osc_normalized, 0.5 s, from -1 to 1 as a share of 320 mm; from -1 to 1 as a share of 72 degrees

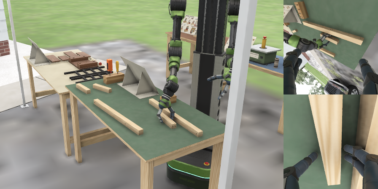R 582 -70 823, 9 19 -98, -82 57 3, 59, tips 0 -38 145, 12 38 146, -12 38 147. L 530 236 1097, 13 -71 -70, 55 63 -54, 126, tips 0 75 145, 12 -74 147, -12 -74 147. Base. Camera 2385 701 1815, -81 -44 -38, -47 88 0

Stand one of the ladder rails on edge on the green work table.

[-0.079, -0.023, 0.224, -0.046, 0.039, -0.023, 0.06, 0.000, 0.000, 0.000, 0.000, 0.000, 0.000, 0.000, 0.000, 0.000, -0.001, -0.001, 0.001, 0.000, 0.000, 0.000, -1.00, 0.000, 0.000, 0.000, 0.000, 0.000, 0.000, 0.000, 0.000, 0.000, 0.000, 0.000, 0.000]
